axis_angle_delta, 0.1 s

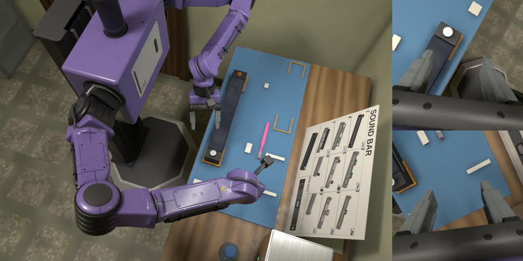R 528 -224 182, 12 39 -91, 95 -30 0, 66. L 335 -68 163, 17 -46 -87, -94 -34 -1, 70. Base. Camera 486 -544 1160, -16 40 -90, 95 31 -2

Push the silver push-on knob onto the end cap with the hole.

right position: 0.0 -0.1 -0.1; rotation: -0.56 0.46 0.69 0.1
left position: -0.5 0.6 0.5; rotation: 0.76 0.65 -0.01 0.5
base: 0.0 0.0 0.0
